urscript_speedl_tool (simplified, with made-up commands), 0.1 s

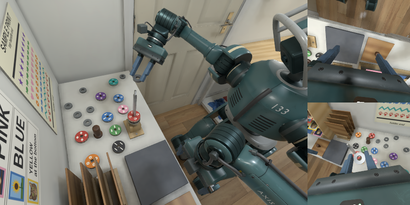R -11 363 412, -39 72 -58, -83 0 56, 34. L 175 470 123, 0 100 0, 43 0 -90, 110. Base. Camera 637, 10 77 62, 99 -13 0

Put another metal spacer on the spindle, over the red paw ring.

right: speedl(in_tool([0.059, -0.052, 0.023, 0.00, 0.00, 0.00]), a=5)
right: rq_move(196)
left: speedl(in_tool([0.000, 0.000, 0.000, 0.00, 0.00, 0.00]), a=5)
left: rq_move(0)
set_base([0.000, 0.000, 0.00])
